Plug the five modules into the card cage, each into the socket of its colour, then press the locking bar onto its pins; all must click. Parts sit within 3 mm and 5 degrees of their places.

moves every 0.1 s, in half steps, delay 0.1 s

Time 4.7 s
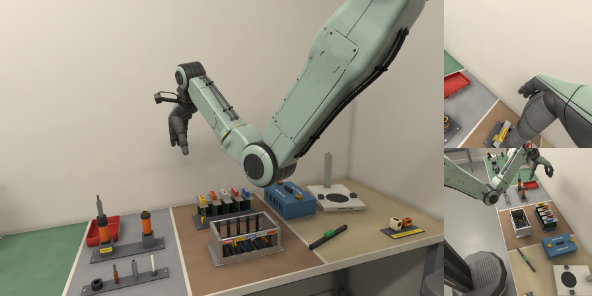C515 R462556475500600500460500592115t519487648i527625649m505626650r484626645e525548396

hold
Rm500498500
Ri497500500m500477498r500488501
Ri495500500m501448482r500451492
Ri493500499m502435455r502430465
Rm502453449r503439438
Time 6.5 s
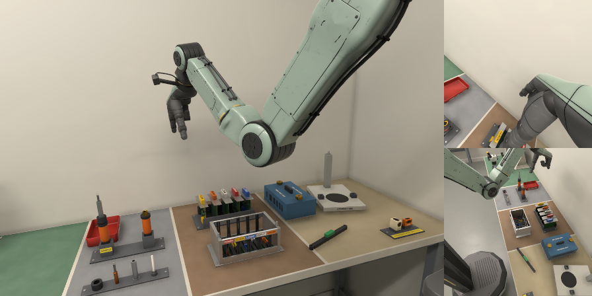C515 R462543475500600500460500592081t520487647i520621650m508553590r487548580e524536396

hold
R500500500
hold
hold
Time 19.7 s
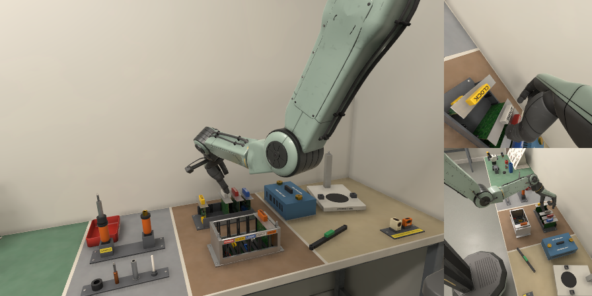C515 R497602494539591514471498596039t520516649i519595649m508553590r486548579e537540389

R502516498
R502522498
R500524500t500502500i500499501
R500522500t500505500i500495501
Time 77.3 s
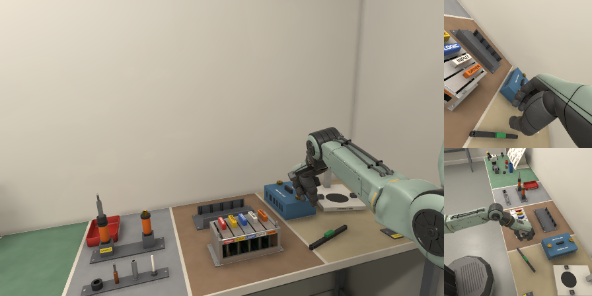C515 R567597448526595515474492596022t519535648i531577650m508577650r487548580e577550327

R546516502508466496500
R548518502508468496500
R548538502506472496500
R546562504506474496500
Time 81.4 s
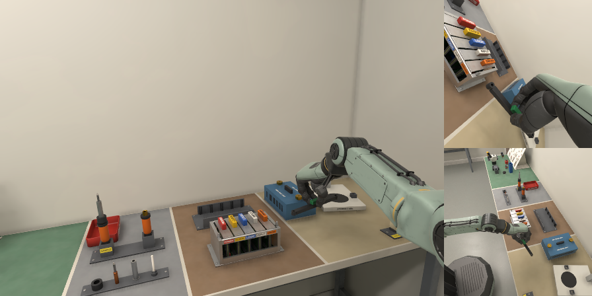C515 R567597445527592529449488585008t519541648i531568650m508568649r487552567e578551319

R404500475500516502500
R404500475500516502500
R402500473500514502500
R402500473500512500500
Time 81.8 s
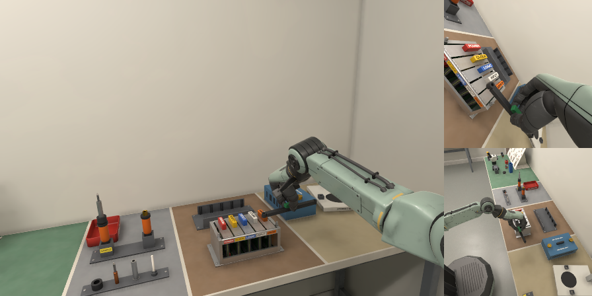C515 R545597439530592526461487591008t519541648i531568650m508568649r487552567e578551319

R402502473500508500500
R404504473500504502500
R420510477
R442514483
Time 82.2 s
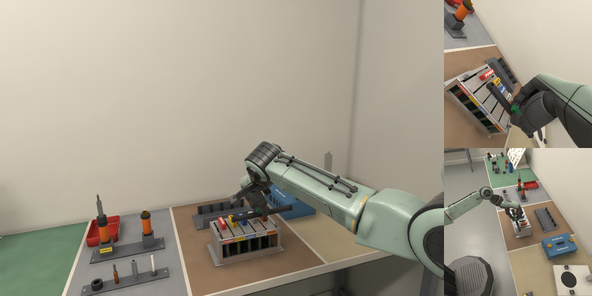C515 R523597433532592524467487593008t519541648i531568650m508568649r487552567e573550324

R468518490
R490520496
R500516500t503523492i498488496m500490496
R502510500t502519494i498490497m500492497
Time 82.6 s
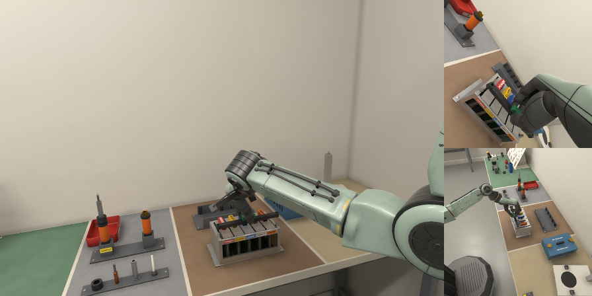C515 R515601430532592524467487593008t519541648i531568650m508568649r487552567e570550326

hold
hold
hold
hold
hold
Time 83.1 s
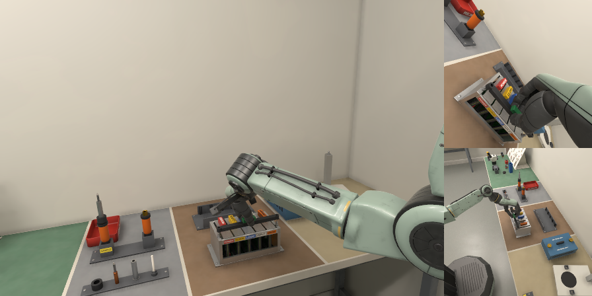C515 R515602430531592524467487593009t519541648i531568650m509569650r487552567e570550326

R500502502
R500504504498502500500
R500504504496504498500
R498504504496506498500
hold
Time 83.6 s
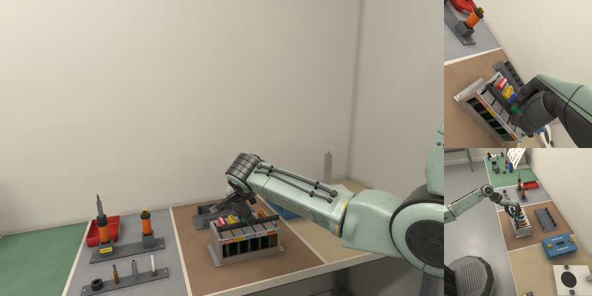C515 R515603431532592522468488594009t519541648i531568650m509569650r487552567e569550327

R498502502498502500500
R500508502
R500512502
R500516500
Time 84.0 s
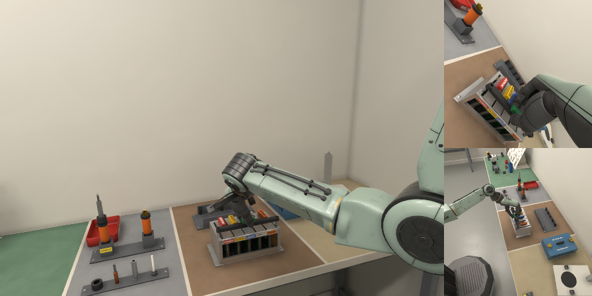C515 R515604431533592520470490595009t519541648i531568650m509569650r487552567e567549329

R500518500
R500526500t503523492i498489496m499490495
R500528500t503520493i498491496m499492496
R502534500t503523491i498489495m499491495
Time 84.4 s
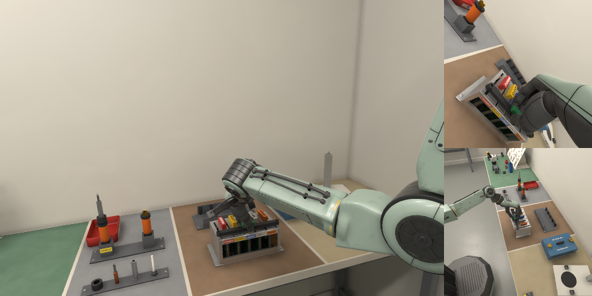C515 R515607431533592520470489595008t518540648i531567650m508568649r487552567e567549329

R502538500t504526490i498488495m499489495
R502538500t505529489i498487495m499488495
hold
hold
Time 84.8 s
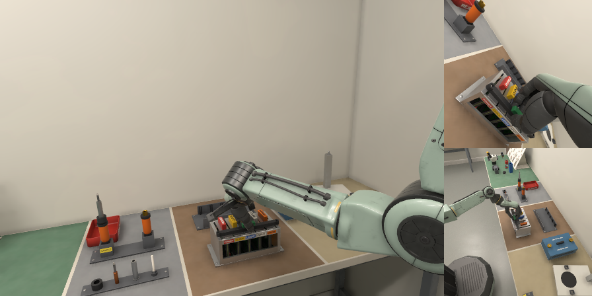C515 R514608431532592522470488595008t517540648i531566649m507567648r487552567e567549329

hold
R504520500
R504506500
R502498502
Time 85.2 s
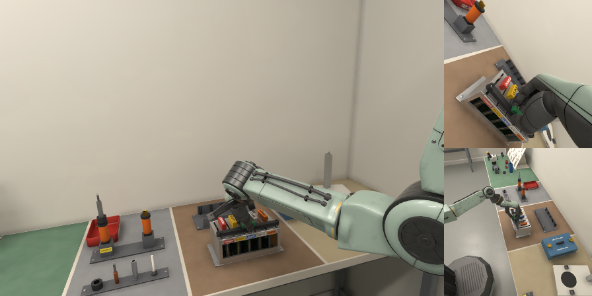C515 R515607431533592521470489595008t518540648i531567649m507567649r487552567e567550329

R502492500
R502492500
hold
hold
R500496500t501515496i498493498m500493497
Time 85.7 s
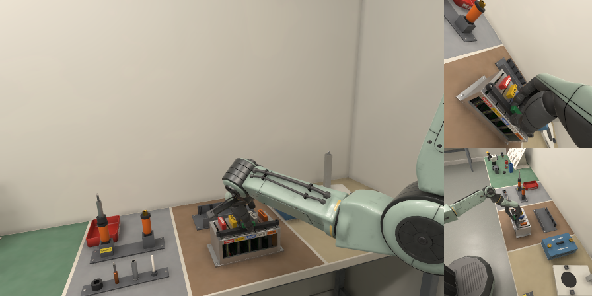C515 R515607431533592520470490595008t519540648i531567650m507568649r487552567e567550329

R500498500t499500500i500499500m500499500
Rt500499500i500501500m500501500
R502500500
Rt500500499i500501499m500501499
Ri500501500m500501500
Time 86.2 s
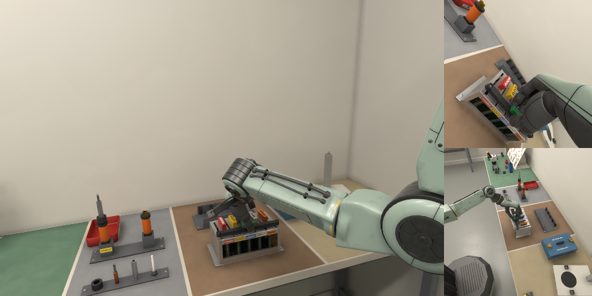C515 R515607431533592520470490595013t519538648i531569650m507569650r487552567e567549329

R500490500t500497500i500504500m500504500
R500478500t500498500i500503500
R500462498t500495500i500508500m500507500r500498504
R502446492t500493500i500511500m500509500r500497507
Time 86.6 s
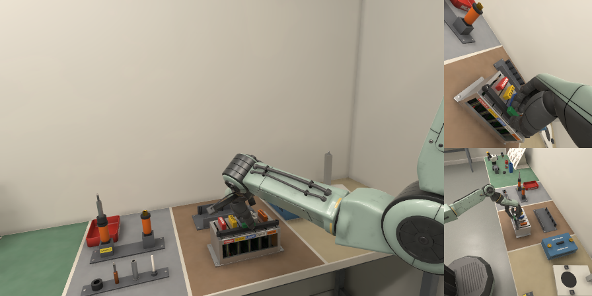C515 R515603431533592520470490595018t519536648i531572650m507573649r487552567e567549329

R506432478t500491500i499512500m500511500r500497509
R510424466t500490500i499511500m501511500r500498507
R512428458t500491500i500510500m501510500r500499505
R514440456i500506500r500500503
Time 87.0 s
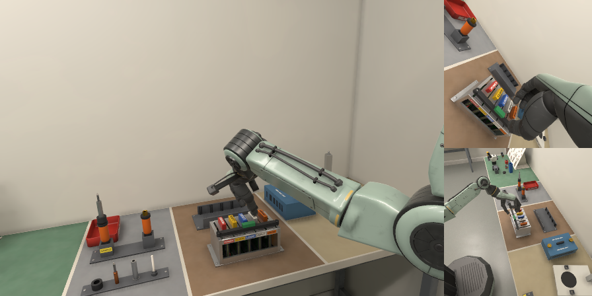C515 R517586424532592520470489595044t519524648i531587650m508587650r487548577e571550325

R510458466t501498500r500500502
R506476480
R502490492r500500501
hold
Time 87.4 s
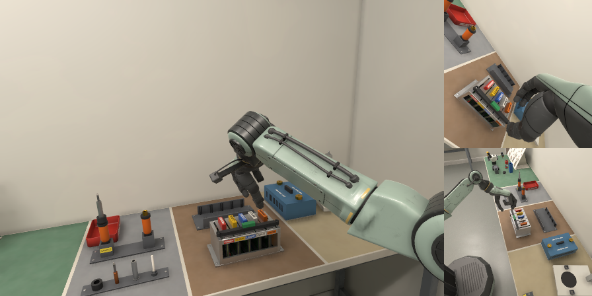C515 R519579419532592520470489595050t520522648i531590650m508591650r487548579e573550322

hold
hold
hold
hold
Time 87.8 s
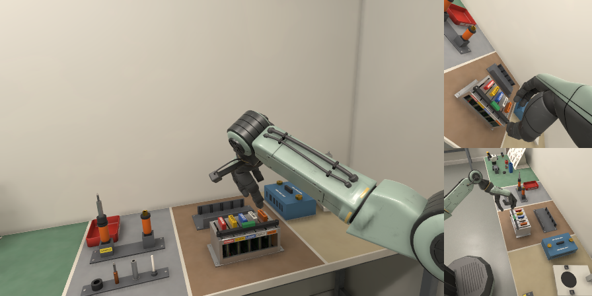C515 R518580419533592520470490595050t520522648i531590650m508591650r487548580e573550322

hold
hold
hold
hold
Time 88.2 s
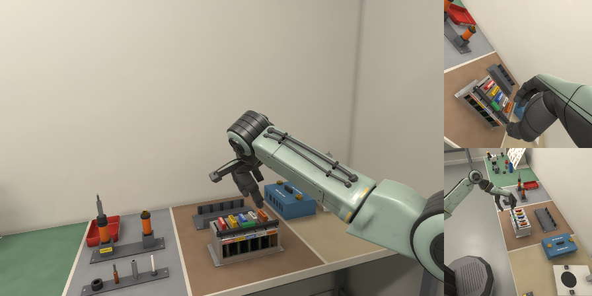C515 R518580419533592520470490595050t520522648i531590650m508591650r487548580e573550323

done
